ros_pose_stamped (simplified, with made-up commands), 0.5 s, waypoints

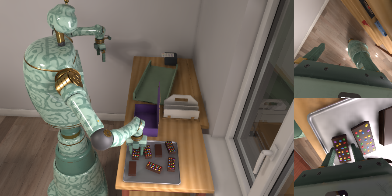R 343 -353 20, 0 0 -100, 91 -41 0, 50. L 303 468 219, 0 0 -100, 17 -98 0, 110. Base. Camera 46 -1289 1129, 28 76 -59, 95 -32 4
right_pose: {position: {x: 0.3425, y: -0.3532, z: 0.0199}, orientation: {x: -0.839, y: -0.545, z: 0.000, w: 0.000}}
right_gripper: {position: 0.0501}
left_pose: {position: {x: 0.3031, y: 0.4684, z: 0.2193}, orientation: {x: -0.996, y: -0.087, z: 0.000, w: 0.000}}
left_gripper: {position: 0.1100}
base: {forward: 0.0000, left: 0.0000, turn_left: 0.000}

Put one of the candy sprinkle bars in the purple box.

right_pose: {position: {x: 0.3423, y: -0.3533, z: 0.0202}, orientation: {x: -0.839, y: -0.544, z: 0.000, w: 0.000}}
right_gripper: {position: 0.0453}
left_pose: {position: {x: 0.3029, y: 0.4685, z: 0.2200}, orientation: {x: -0.996, y: -0.087, z: 0.000, w: 0.000}}
